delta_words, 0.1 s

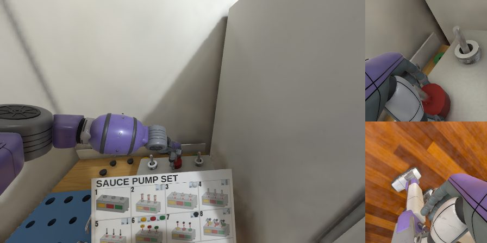R 189 862 -243, -28 51 82, -23 79 -57, 30, tips 15 25 124, 21 69 125, 4 69 126, -12 70 122. L -35 427 430, 0 100 0, -38 0 -93, 48, tips 21 -15 125, 24 -79 126, 5 -76 126, -10 -41 58. Base. Camera 1353, 0 45 89, 100 0 0

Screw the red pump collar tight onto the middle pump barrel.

R right 0 open 1t500500500i500500500r500500500 L right 1 near 1 ccw 4 close 14t492477495i499514498m501512497r500499499 B500500500
